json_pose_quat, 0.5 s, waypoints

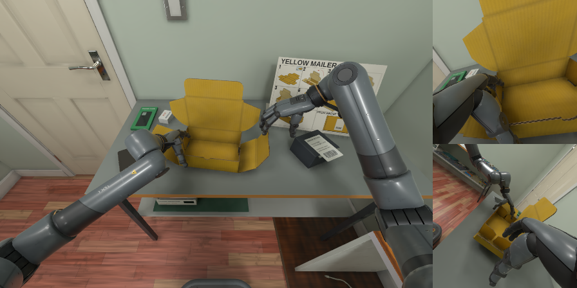R 552 -206 162, 2 8 -100, 16 98 8, 80, tips 16 -3 124, 28 92 125, 6 95 125, -17 95 121. L 571 119 46, 9 -40 -91, -99 -10 -6, 96, tips 17 21 117, 30 -115 118, 6 -116 120, -19 -116 116. Base. Head 0 47. Camera 130 0 554, 68 0 -73, 0 -100 0
{"right": {"position": [0.552, -0.206, 0.162], "rotation": [0.005, 0.078, 0.996, 0.042], "gripper": 0.080, "thumb": [0.016, -0.003, 0.124], "index": [0.028, 0.092, 0.125], "middle": [0.006, 0.095, 0.125], "ring": [-0.017, 0.095, 0.121]}, "left": {"position": [0.571, 0.119, 0.046], "rotation": [0.120, 0.722, -0.659, 0.174], "gripper": 0.096, "thumb": [0.017, 0.021, 0.117], "index": [0.030, -0.115, 0.118], "middle": [0.006, -0.116, 0.120], "ring": [-0.019, -0.116, 0.116]}, "base": [0.000, 0.000, 0.000], "head": [0.000, 0.820]}

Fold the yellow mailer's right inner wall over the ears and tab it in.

{"right": {"position": [0.545, -0.226, 0.102], "rotation": [0.008, 0.069, 0.997, 0.037], "gripper": 0.056, "thumb": [0.017, 0.011, 0.124], "index": [0.027, 0.079, 0.125], "middle": [0.006, 0.080, 0.125], "ring": [-0.016, 0.079, 0.121]}, "left": {"position": [0.571, 0.119, 0.044], "rotation": [0.123, 0.720, -0.660, 0.174], "thumb": [0.017, 0.022, 0.116], "index": [0.030, -0.114, 0.119], "middle": [0.006, -0.115, 0.120]}, "base": [0.000, 0.000, -0.001]}
